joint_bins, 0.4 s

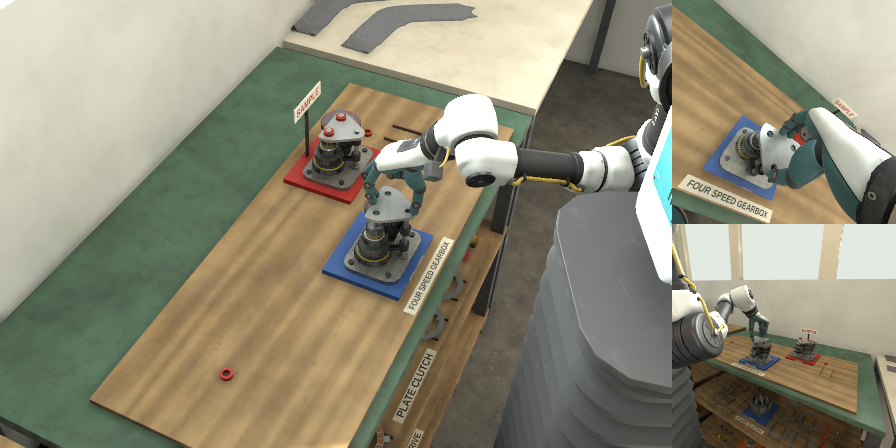R joints -18 21 127 -2 -76 37, 344 -334 158, 1 0 -100, 91 -42 1, 58, tips 13 11 125, 23 82 126, 6 85 126, -10 42 57, -22 41 51. Torso joints 440. Camera 420 648 1074, 2 -71 -70, -100 -3 1

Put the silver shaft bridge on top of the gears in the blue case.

128 124 127 123 128 127 114 128 128 128 128 128 128 128 128 128 128 128 128 128 128 128 128
